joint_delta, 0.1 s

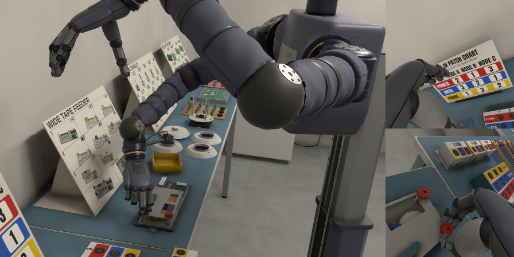R joints 55 29 -86 83 93 -51 -60, 454 -29 49, -1 -1 -100, -20 98 -1, 13, tips 14 33 124, 24 60 125, 6 61 125, -10 41 59, -21 40 54. L joints 92 51 -58 103 70 -98 44, 560 254 503, 0 0 -100, -100 0 0, 96, tips 15 12 123, 21 -106 124, 4 -106 125, -13 -107 122, -28 -104 102. Torso joints 861. Base. Camera 476 1068 699, -12 -93 -35, -99 10 7

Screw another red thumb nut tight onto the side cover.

R458544518595297590815487t505517494i498491497m500492496r500501498l500500499 L500500500501500499501500 B500500500
